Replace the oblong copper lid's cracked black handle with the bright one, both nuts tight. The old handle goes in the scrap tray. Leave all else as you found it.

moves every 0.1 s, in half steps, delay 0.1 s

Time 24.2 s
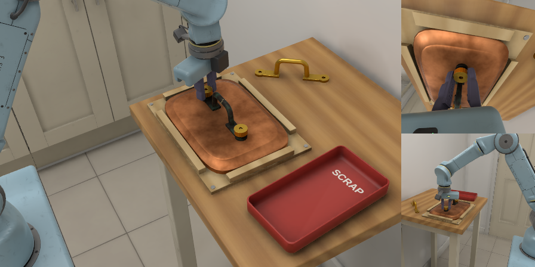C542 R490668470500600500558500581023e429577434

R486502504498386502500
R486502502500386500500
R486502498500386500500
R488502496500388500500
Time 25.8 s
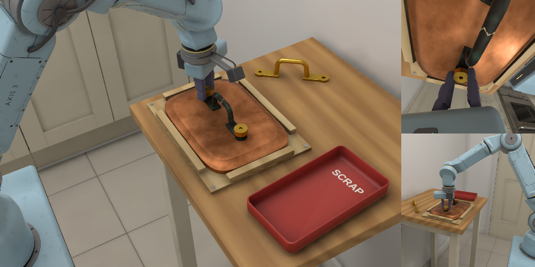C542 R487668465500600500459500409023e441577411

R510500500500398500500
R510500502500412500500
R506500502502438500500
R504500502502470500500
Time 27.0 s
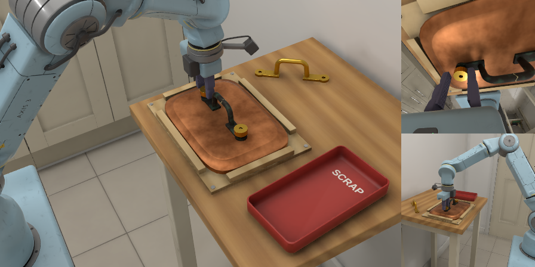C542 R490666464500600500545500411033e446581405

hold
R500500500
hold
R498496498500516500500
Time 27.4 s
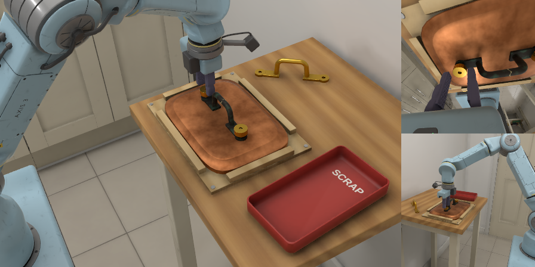C542 R490665464500600500545500411033e446580405

R494488496500548500500
R488484498500576500500
R486488500500594500500
R486494502500602500500
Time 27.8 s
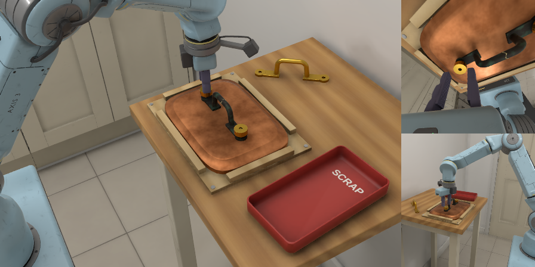C542 R488662463500600500505500400033e442578406

R486498504500606500500
R486500506500602500500
R490500508500602500500
R492500510498602500500
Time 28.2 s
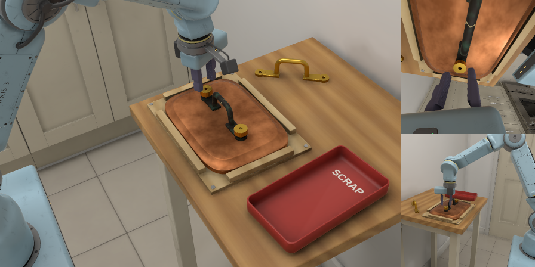C542 R486662464500600500433500426033e436574411

R492500512498604500500
R494500514500602500500
R498500514500604500500
R502500516500606500500
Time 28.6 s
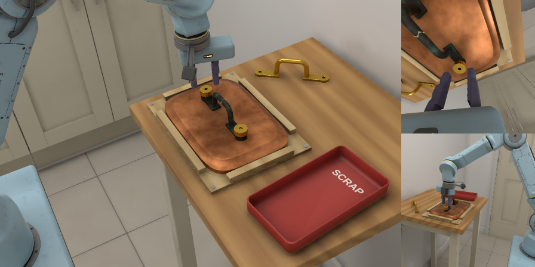C542 R484662467500600500400500495033e432573417

R506500516500606500500
R508500514500606500500e496504522
R508500510498606500500e498504520
R512500508498608500500
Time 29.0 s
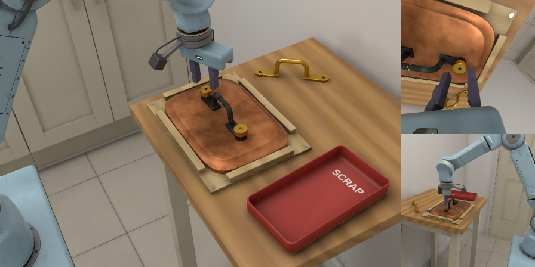C542 R485662470500600500427500569033e431574422

R514500508500610500500
R514500504500612500500
R514500500500610500500
R516502498500612500500
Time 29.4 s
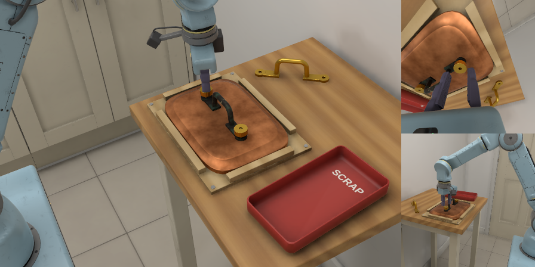C542 R488661471500600500502500600033e430574428

R516502494500614500500
R512500492500612500500
R510498488500612500500
R508500488500612500500
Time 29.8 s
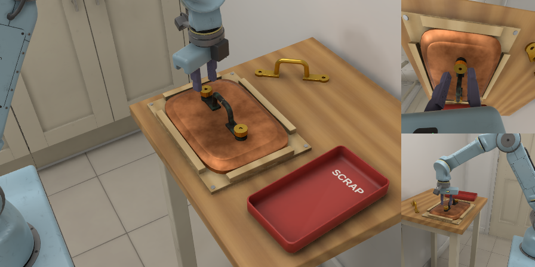C542 R491662470500600500576500565033e429575433

R506500486500614498500
R502500484500612500500
R498500484500612500500
R496500484500612500500
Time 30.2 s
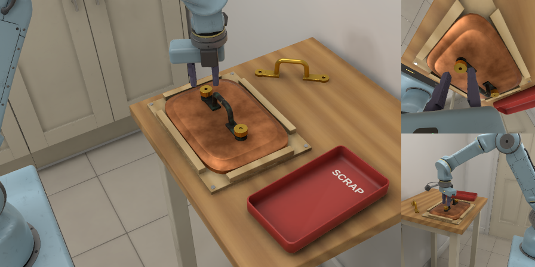C542 R492662467500600500599500485033e426576437

R492500486500614498500e482498514
R490502488500612498500
R488504492500606500500
R488508494500592500500
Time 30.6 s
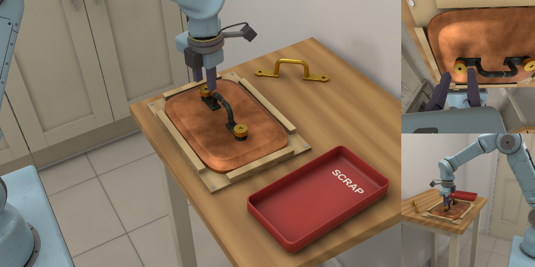C542 R490662464500600500554500416033e422575441

R490508496500570500500
R496504498500534500500
R500500498
hold
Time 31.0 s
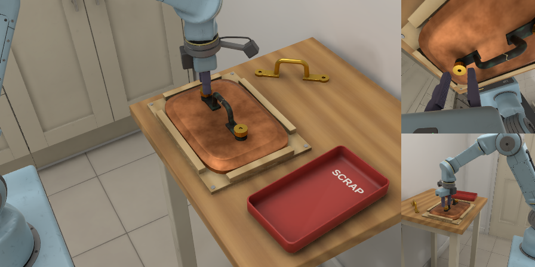C542 R489663463500600500515500401033e419576444

hold
R500514502e496510520
R498524504e496516532
R498524506e496514528
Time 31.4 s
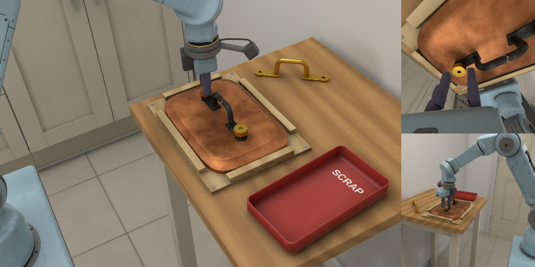C542 R489665463500600500515500401033e419577446

R500514504500500500482e498510520
R500508504
hold
hold
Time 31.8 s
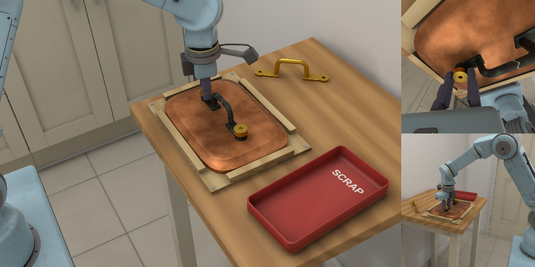C542 R489668464500600500515500401025e418579451

hold
hold
R500502502500494500500
R502502504500466500500
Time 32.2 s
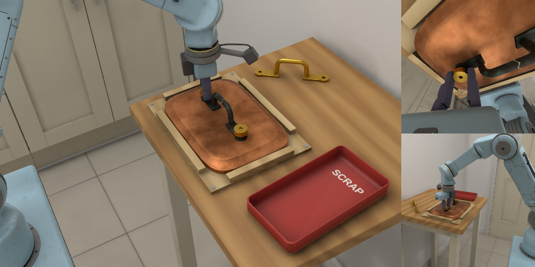C542 R489668464500600500516500401024e418579451

R506502504500434500500
R508502508500408500500
R508502510500394500500
R506502512500386502500
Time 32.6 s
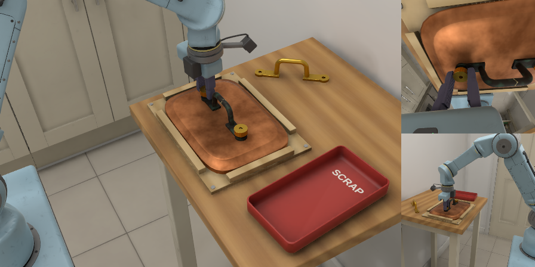C542 R490668465500600500563500423024e421578447

R504502514500384502500
R502502516500384502500
R500502516500386502500
R496502516500384502500
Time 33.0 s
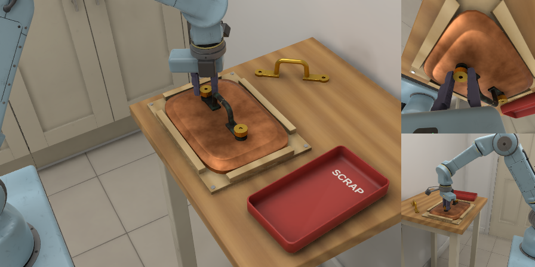C542 R492667467500600500600500498024e425577441

R494502516500386502500
R490502514500384502500
R488502512500384502500
R488502510500386502500
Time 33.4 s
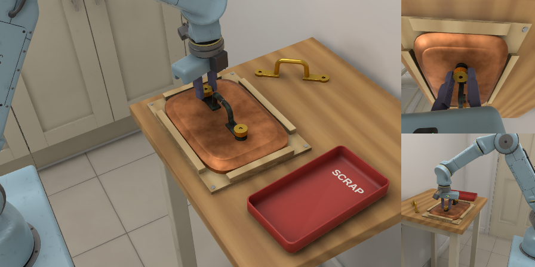C542 R491667470501600500567500574024e428577436

R486502508500384502500
R486502504500386502500
R484502502500384502500
R486502500498384500500
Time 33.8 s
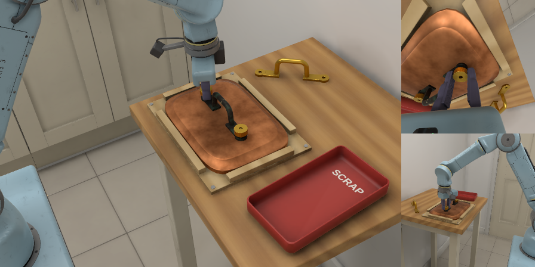C542 R488667470500600500488500599024e430576431

R486502496498384500500
R488502494500386502500
R490502492500388502500
R492502492500390500500
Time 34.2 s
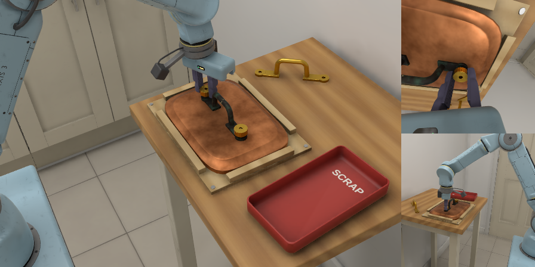C542 R486667469500600500417500556024e432575425

R494502490500390500500
R498500490500390500500
R500500490500390500500
R502500492500392500500
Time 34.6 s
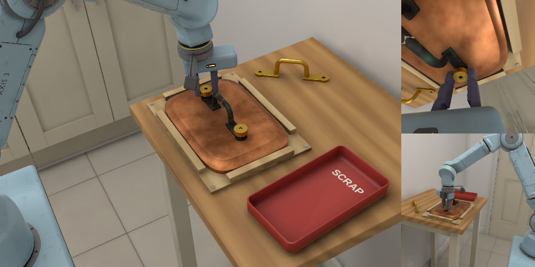C542 R485667467500600500403500478024e435575419

R504500492500390500500
R506500494500390500500
R508500496500390500500
R510500498500392500500
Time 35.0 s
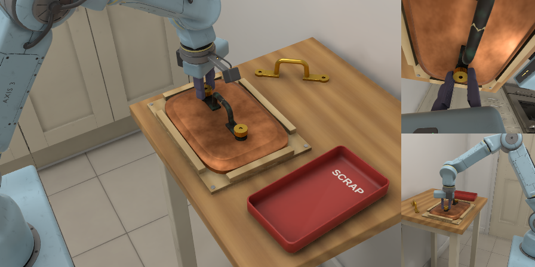C542 R487667465500600500451500413024e438576413

R510500500500392500500
R510500502500398500500e530518472
R508500504500412500500e528518476
R506498504502438502500e518512486
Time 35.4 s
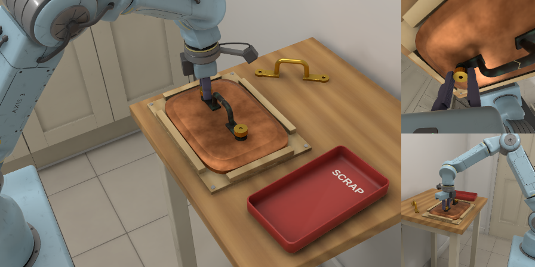C542 R489667464500600499525499403024e444579408

R502490504502468502500
R500488502
R500492502
hold
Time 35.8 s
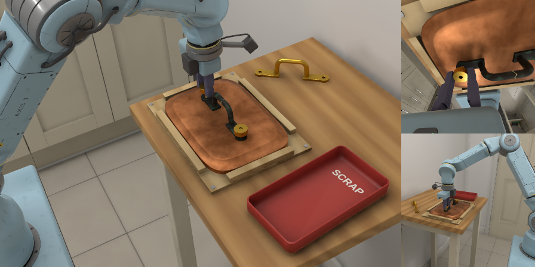C542 R490666464500600500546500411024e446580406

hold
R498492502
R498486502
R500480502
R500480498500506500500
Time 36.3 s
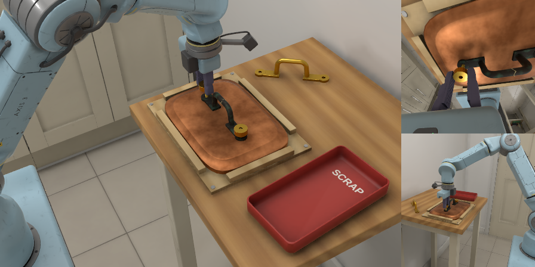C542 R489664465500600500546500411024e445580406

R490484494498528500500
R478490488498554500500
R468496482500578500500
R460502478500594500500
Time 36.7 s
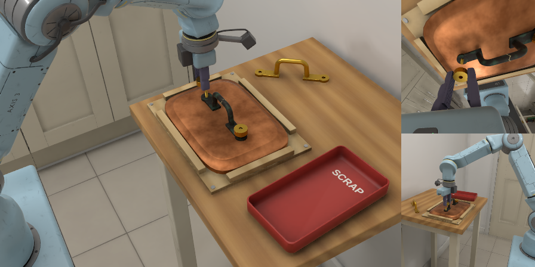C542 R487661464500600500526500403024e441577406

R460510480500598500500
R464518482500600500500
R474522488500588500500
R486526492500574500500
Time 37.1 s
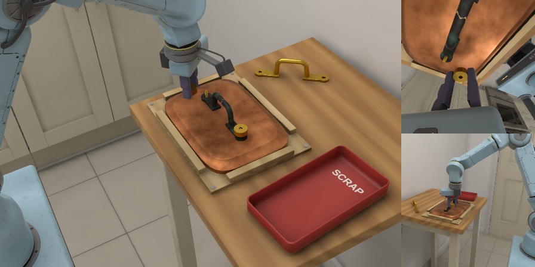C542 R479663459500600500455500411024e431571408

R494528496500546500500
R498528500
R500520500
R500508500500500500510
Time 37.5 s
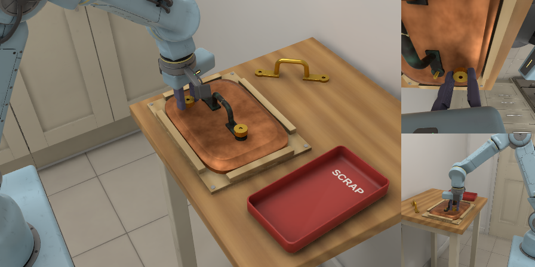C542 R477669458500600500426500433024e431571410

R500500500500500500508
hold
hold
hold
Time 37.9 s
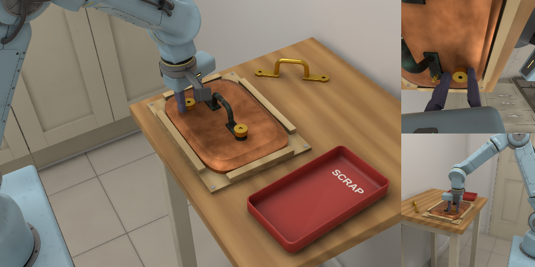C542 R477670458500600500426500432033e431572411

hold
R498484498
R496468496500504500500
R498468496500528500500
R500480498500556500500
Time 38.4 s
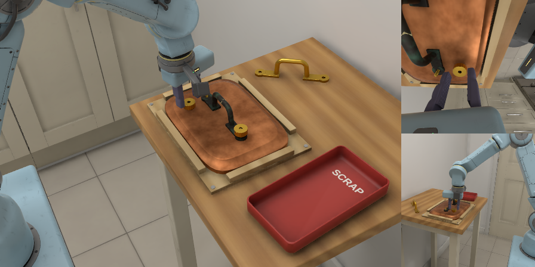C542 R476666458500600500424500435033e429570410

R502482498498582500500
R504480496498600500500
R508478494500608500500
R512478490500610500500
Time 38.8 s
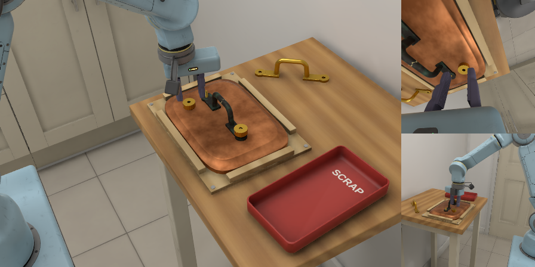C542 R477661457500600500400500495033e425569412

R516480484500608500500
R520484482500608500500
R524488478500610500500
R530492474500610500500
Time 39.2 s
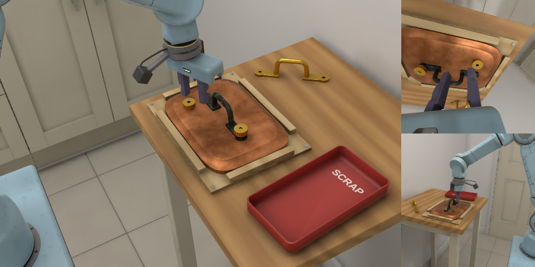C542 R481657454500600501429500570033e421568414

R530496472498608500500
R532498472500610500500e512506502
R532500472500608500500
R532500468500610500500
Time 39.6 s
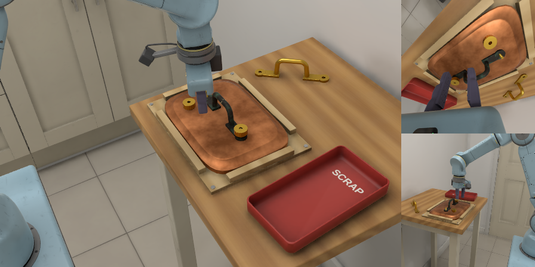C542 R488656447500600500504500600033e423568415

R530500472500610500500
R530500472500610500500
R530500472500610500500
R526500476500610500500
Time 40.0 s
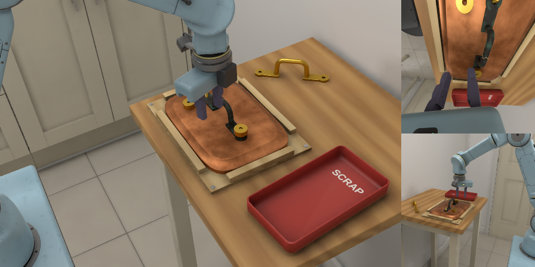C542 R494656441500600500576500565033e425570417

R524502478500608500500
R522502480500610500500
R520502480500610500500
R518502484500608498500
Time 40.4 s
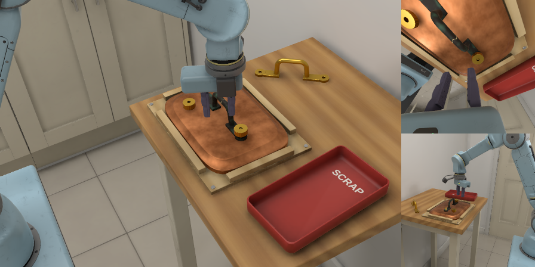C542 R499656436500600500599500487033e427571421

R516502486500608498500
R512502486500608500500e506508516
R512502488500610500500e506508518
R510504492500606500500e504508522
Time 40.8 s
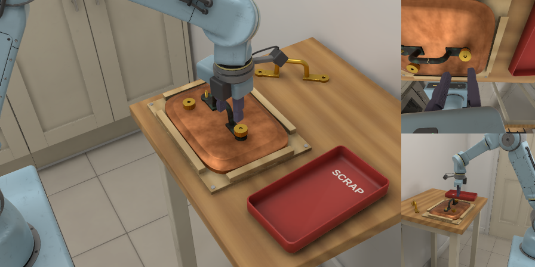C542 R503657433500600500557500418033e429573425

R506504496500590498500
R504504496498570498500
R500502498500538500500
hold
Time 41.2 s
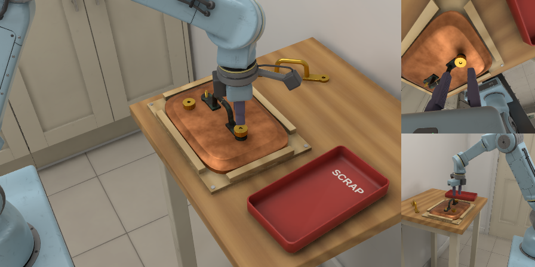C542 R504658432500600500500500400033e429575430

R500500498500502500500
hold
hold
R498506500500512500500
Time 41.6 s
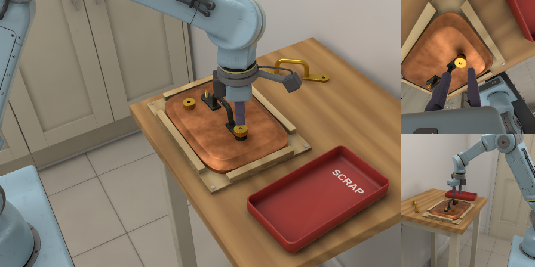C542 R504658432500600500497500400033e430575430

R498510500500526500500e498508526
R496516502500532500500e498514540
R496520504500530500500e498516540
R498524500500518500500e502518536
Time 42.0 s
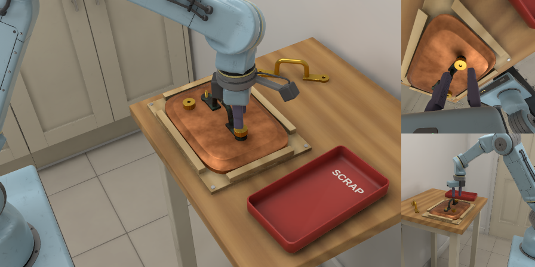C542 R503660432500600500479500402033e429577435

R500528500500506500500e506518532
R500528500e506516526
R500524500e506512520
R500518504e504512518
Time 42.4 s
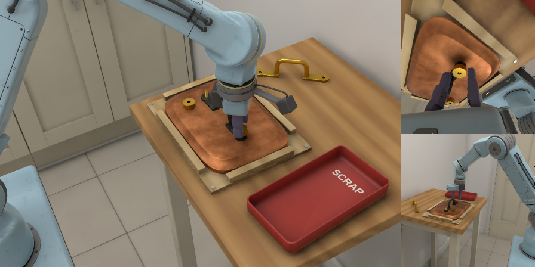C542 R503666432500600500473500404033e430580442

R500512506e502510516
R500506504
hold
hold
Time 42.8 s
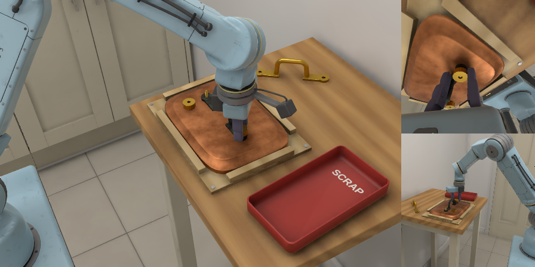C542 R503668433500600500473500404033e431583445

R500502500500500500482
hold
R500500500
hold
hold
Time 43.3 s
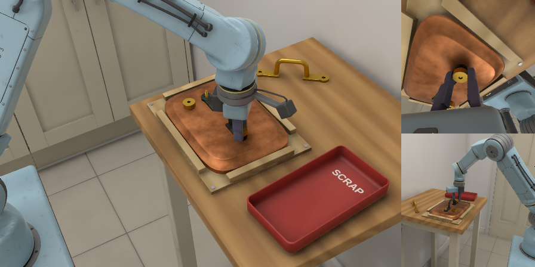C542 R503669433500600500473500404025e431583445

hold
hold
hold
R504500500500474500500e502504506
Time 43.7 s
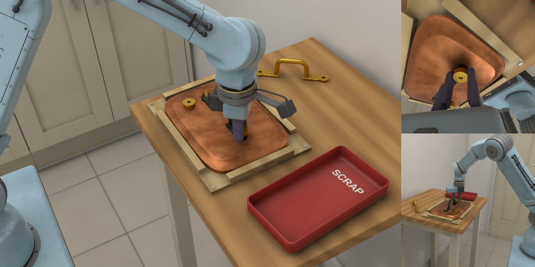C542 R503669433500600500473500404024e431583445

R506500500500444500500
R510500500500416500500
R512500502500396500500
R512500506500386500500
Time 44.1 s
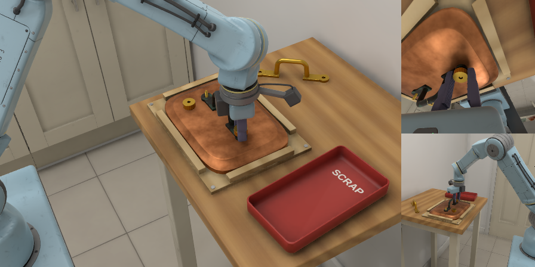C542 R505669433500600500521500402024e432582443

R512500508500384502500
R510500510500386502500
R508500512500386500500
R504500514500384500500
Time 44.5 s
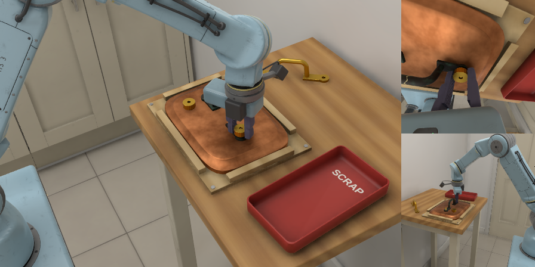C542 R507669435500600500588500453024e435580434

R502500514500384502500
R500500514500386502500
R496500514500386502500
R494500512500386502500
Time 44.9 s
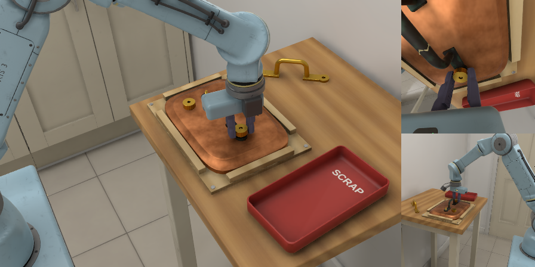C542 R507668437501600500593500537024e437578428

R492500510500384502500
R490500508500384502500
R488500506500384502500
R488500504500386502500
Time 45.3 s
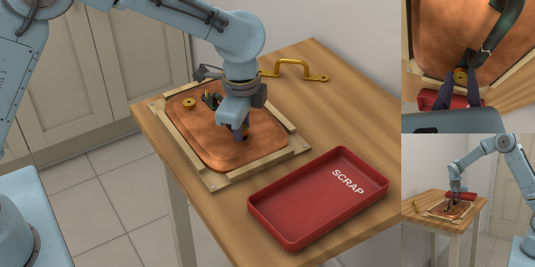C542 R505668439500600500532500595024e437577421

R488500500500386500500
R488500498500388500500
R488500496500390500500
R490500494500392500500
